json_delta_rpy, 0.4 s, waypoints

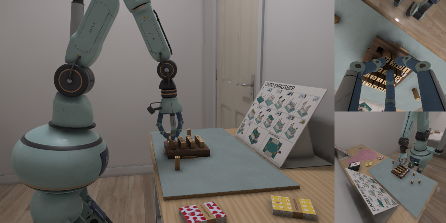R 318 -17 90, 4 3 -100, -4 100 3, 24, tips 0 -19 146, 19 10 146, -17 10 147. Base. Camera 189 -1007 364, 11 98 -18, 99 -12 -3

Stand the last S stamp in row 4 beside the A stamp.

{"arm": {"position": {"x": 2.0, "y": 84.9, "z": 3.5}, "rotation": {"roll": -1.1, "pitch": 0.7, "yaw": 36.5}, "thumb": {"thumb_x": 0.0, "thumb_y": -1.3, "thumb_z": 0.0}, "index": {"index_x": -1.5, "index_y": 0.1, "index_z": -0.1}, "middle": {"middle_x": 0.1, "middle_y": 0.1, "middle_z": 0.0}}, "base": {"forward": -0.1, "left": 0.2, "turn_left": 0.0}}
